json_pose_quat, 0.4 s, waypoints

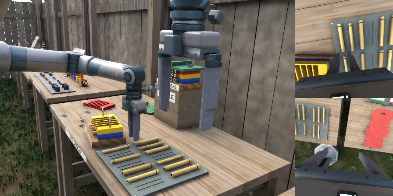R 482 -362 321, 0 0 -100, 0 -100 0, 128. L 617 111 48, 1 0 -100, 0 -100 0, 31. Base. Camera 159 -754 495, 49 82 -28, 86 -51 2
{"right": {"position": [0.482, -0.362, 0.321], "rotation": [0.001, -1.000, 0.000, 0.001], "gripper": 0.128}, "left": {"position": [0.617, 0.111, 0.048], "rotation": [0.000, -1.000, 0.001, -0.003], "gripper": 0.031}, "base": [0.000, 0.000, 0.000]}

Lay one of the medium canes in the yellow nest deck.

{"right": {"rotation": [0.001, -1.000, 0.000, 0.000]}, "left": {"position": [0.619, 0.112, 0.015], "rotation": [0.001, -1.000, -0.001, -0.002]}}
